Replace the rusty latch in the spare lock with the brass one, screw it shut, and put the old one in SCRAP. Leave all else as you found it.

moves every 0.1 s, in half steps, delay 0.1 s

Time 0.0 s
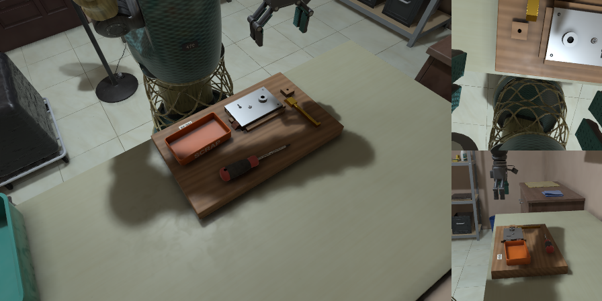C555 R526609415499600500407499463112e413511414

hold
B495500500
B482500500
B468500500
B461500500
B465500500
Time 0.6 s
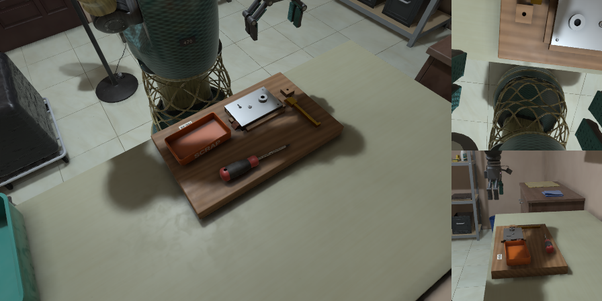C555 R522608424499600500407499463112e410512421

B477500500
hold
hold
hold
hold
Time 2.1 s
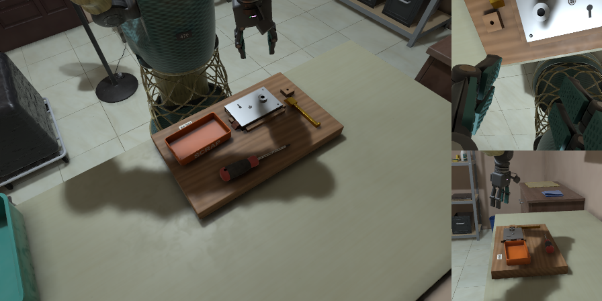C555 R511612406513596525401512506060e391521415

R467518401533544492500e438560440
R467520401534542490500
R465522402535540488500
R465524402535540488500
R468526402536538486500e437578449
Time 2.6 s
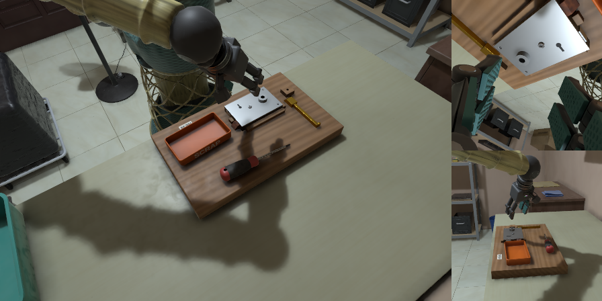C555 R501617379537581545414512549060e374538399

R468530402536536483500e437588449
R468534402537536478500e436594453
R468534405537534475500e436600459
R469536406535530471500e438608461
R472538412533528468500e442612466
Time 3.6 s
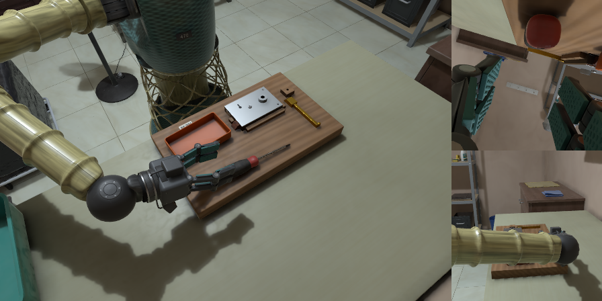C555 R487634335585524547452499588060e346587379

hold
hold
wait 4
R500498503
hold
hold
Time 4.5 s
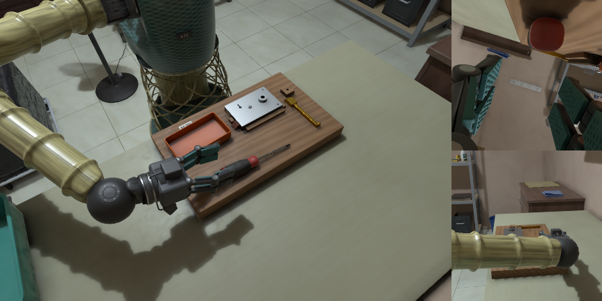C555 R487634335586523546453500588060e345589379

hold
R510506505
R517514509
R525526515
R530532519
R529532517
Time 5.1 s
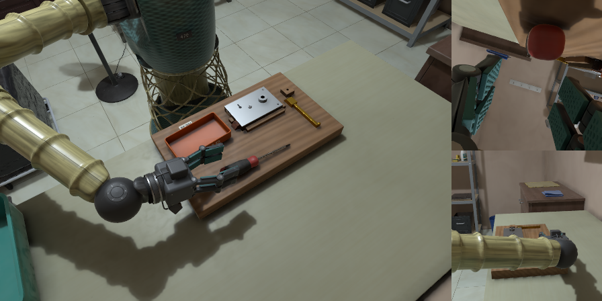C555 R490637337586523546453500588060e347591378

R523528514
R516524512500500500500
R512520508
R510512505
R506506503
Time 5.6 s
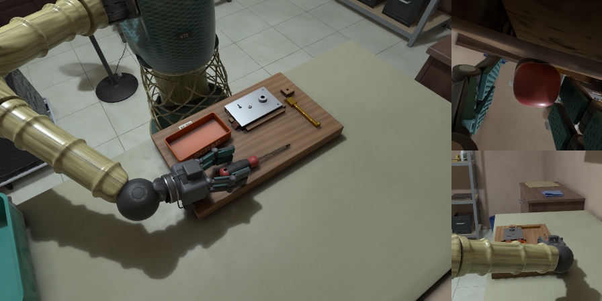C555 R496645340586523546453500588060e351594376

hold
hold
hold
R501500501500500500460
R501500501500500500460
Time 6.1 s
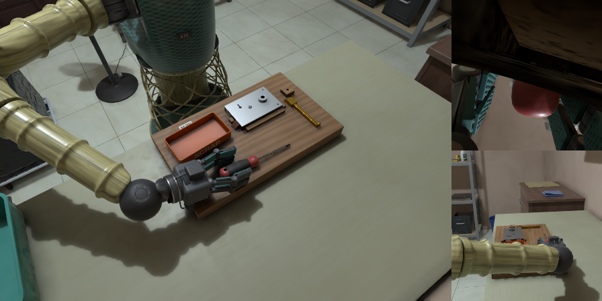C555 R496646340586523546453500588060e351594376

R500500500500500500460
R500500500500500500465
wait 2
R501494501
R501484501
R501464501
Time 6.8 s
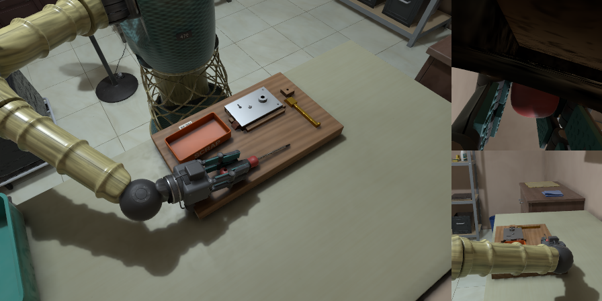C555 R496646340586523546453500588032e351594376

R500442503e493478507
R500424506497500508500e491458514
R501414513490500522500e502418526
R505406523483498535500e515388535
R511404533478498544500e525384539
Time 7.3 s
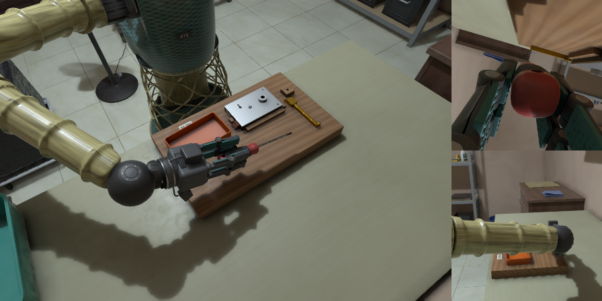C555 R496630341584531545453499588032e350582379

R517408536475500550500e536390540
R523416541475502553500e554388545
R530422548473502554500e581370559
R538430557472502555500
R542436564472504558500
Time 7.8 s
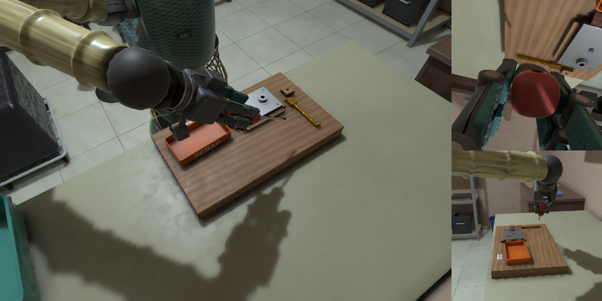C555 R501606352559574533454498589032e363550392

R545450570473504557500e628384591
R544464573473504557500e624420577
R543480574473506554500e626434580
R540494583475506553500e630436593
R525508590478510547500e614446596
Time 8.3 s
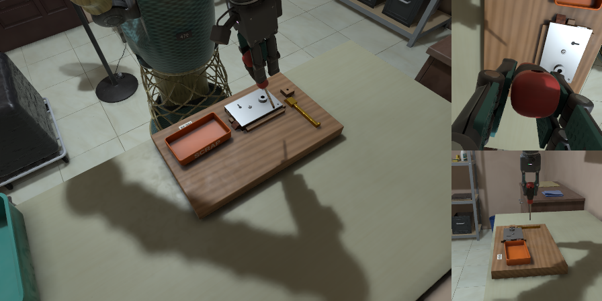C555 R512594370513599508459498591032e396521415

R510524585483514537500e585458585
R491530565490514522500e545472559
R482526546497512511500e515482538
R484518530500508506500e502490520
R491510519501506501500
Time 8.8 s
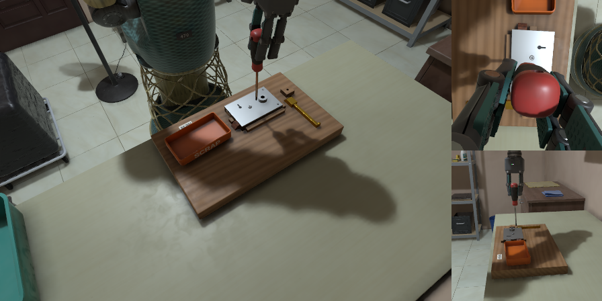C555 R513599390484599495470500595032e414511435

R497506508
hold
R500498500
hold
hold
R499502499
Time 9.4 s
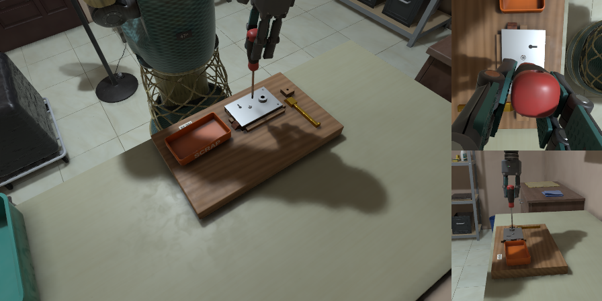C555 R512600392483598496473500596032e414510436

R496504496500502500500
R493506495500504500500
R492506494499506499500
R493506495
R496504498500502500500
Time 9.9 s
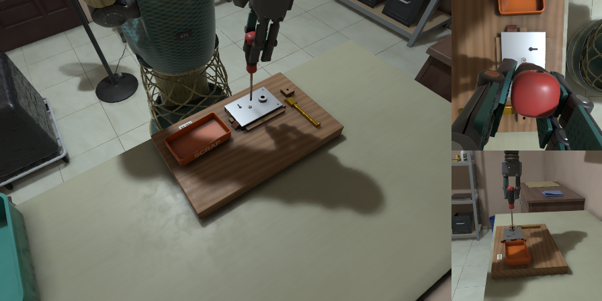C555 R511602391483599496476500597032e413510436

R499508499
R500512500
R500514500
R500516500e500504492
R500518500e500506492
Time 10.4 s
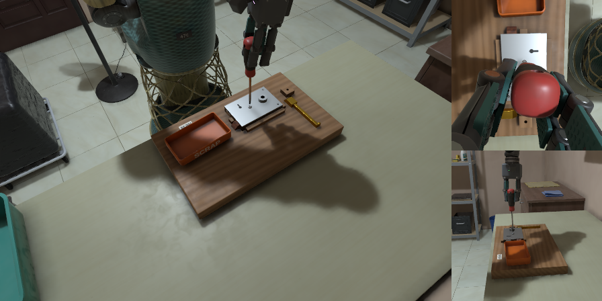C555 R510604391483599496476500597032e414510436

R500516500e502504496
R501510501e501502499
hold
hold
hold
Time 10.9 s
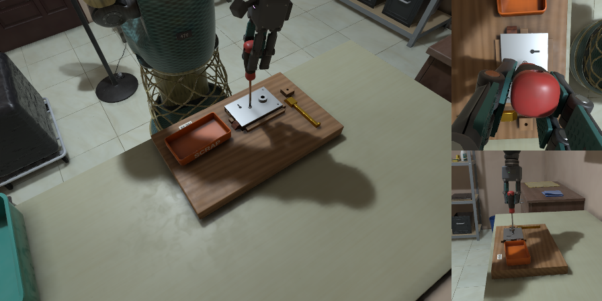C555 R510606391483598495476501597032e414511435

R500510500500494500500
R500510500500486500500
R500510503500472500500
R497508506500458500500e476508479
R495508507501442499500e463512468
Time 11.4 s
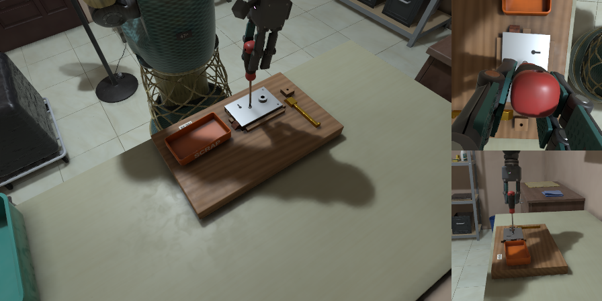C555 R510607391483598493465501594032e413511434

R494508508501426499500e454514461
R492508510503410500500e444520450
R490508509503398500500e434530441
R485508508503394500500e426540433
R483508505504392502500e422550425
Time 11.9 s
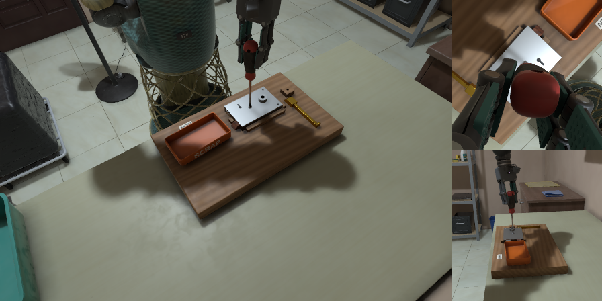C555 R508607394492598482411501545032e400514425

R482508500504390502500e425558423
R482508498503390503500e429566421
R483508493501392504500e439574423
R485506489501394504500e448578428
R488506487501396504500e459576434
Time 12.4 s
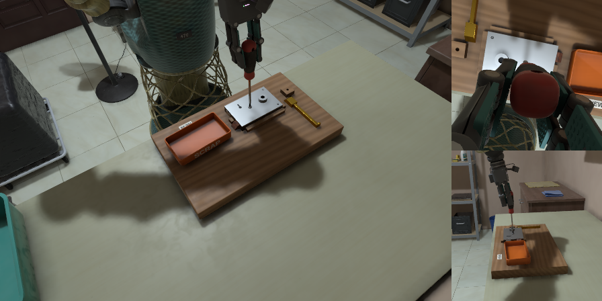C555 R504607394511598484415501447032e379530406

R489506485501398504500e470574440
R492506485498400504500e481572447
R497506484498400504500e493570450
R501506483497402503500e505566455
R504506483499400501500e513562458
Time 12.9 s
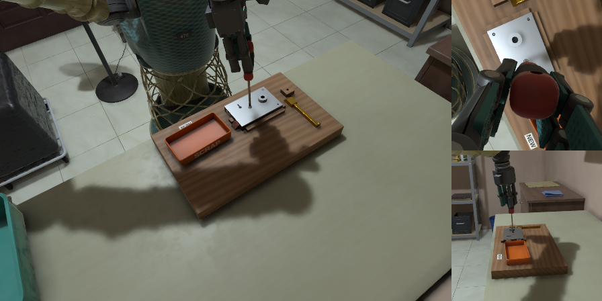C555 R502607390518598500495501400032e371550390

R505504485499400501500e523558463
R509504486497398500500e531554466
R512504489497398500500e538550471
R515504492497398500500e547544474
R516504497500396500500e551540478
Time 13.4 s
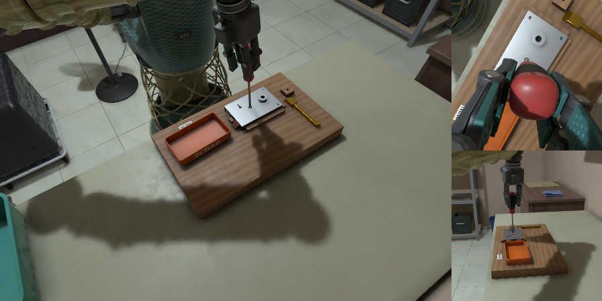C555 R503607386510598514579501439032e378565381

R516506499500392500500e556538482
R517506501500390500500e559536485
R517506507500390500500e560530489
R517506509500390500500e557528492
R514506512499390501500e551526494
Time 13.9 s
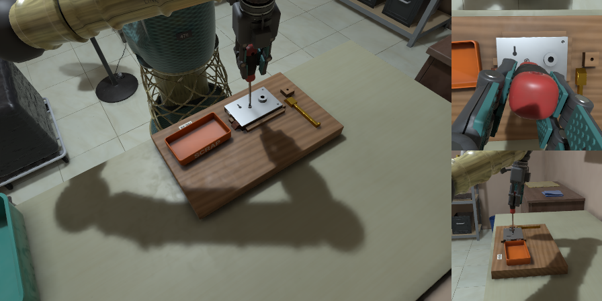C555 R508607385494598516594500534032e393574376

R512506513500392500500
R508506512500408500500e521484508
R504506510500432500500e502450520
R501506507500462500500e496460517
hold
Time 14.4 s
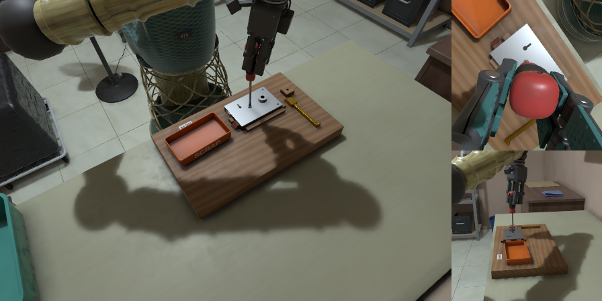C555 R511606388484599505533501594032e402571378

hold
hold
R499496501500506500500e494486505
R497486500500512497500e488468514
R496476498499524499500e486454521
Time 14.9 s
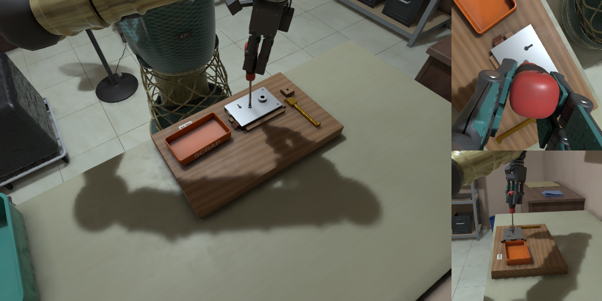C555 R511606388483599504530501595032e401568379

R496472498499540499500
R495476494500568500500
R491484490501592499500e472472514
R486490491501604499500e464472514
R486496494500608500500e458468516
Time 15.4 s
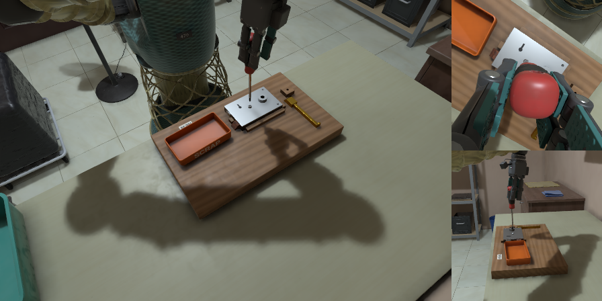C555 R509601387489599511574501568032e396558384

R487496498500610500500e454464520
R486496502501612499500e449462524
R484498503501610499500e449458530
R486498505501610501500e454452536
R490498509501608501500e461446543
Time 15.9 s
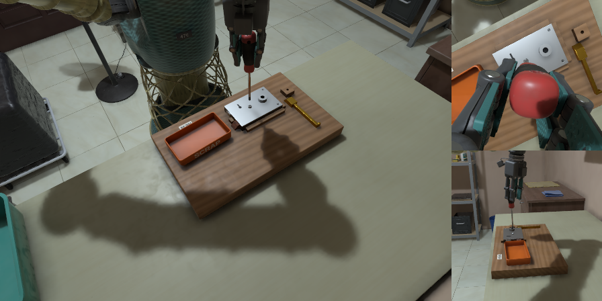C555 R505600386505599515595500470032e383548390

R491498511500606500500e466442549
R494496514500606500500e476436557
R496496514500604500500e488432565
R499498514500596500500e499434568
R501498513500586500500e508440566
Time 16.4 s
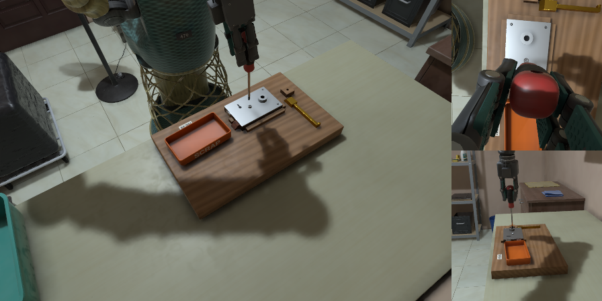C555 R503600389515599505524501403032e376531405

R502498511501582499500e514450555
R505500512501590499500e525446561
R508500512500600500500e544436582
R511498512501606501500e562432598
R514498512501610501500e577436606
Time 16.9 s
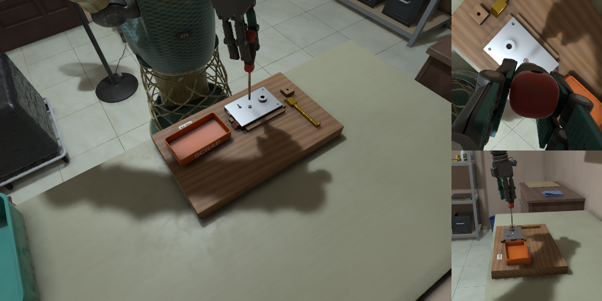C555 R503600392514599491441501419032e382515423

R514498506500610500500e588446606
R515500502500610500500e595456605
R516500499500608500500e600470596
R516500497500610500500e602482586
R513500494500612500500e602494577
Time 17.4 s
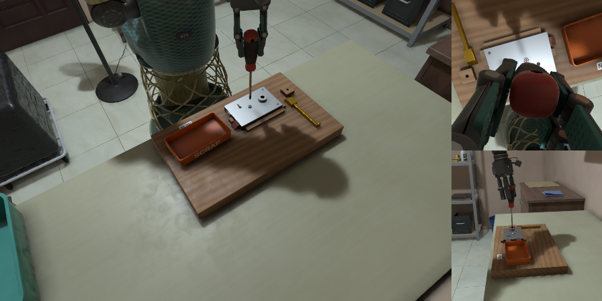C555 R507600394499599484401501512032e406501451

R512500492499610501500e599504567
R509500489499608501500
R506500486500608500500
R504500486500602500500e575520535
R502500487500592500500e546516509
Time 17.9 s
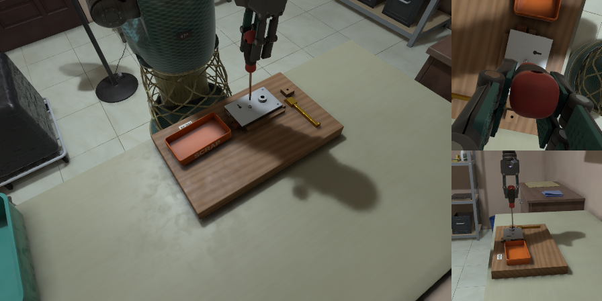C555 R510600391485599493462501592032e433503469

R498500489500582500500e514510479
R496500490500566500500e488504463
R497500494499546499500e483502467
R499500499500522500500
R500498500500506500500
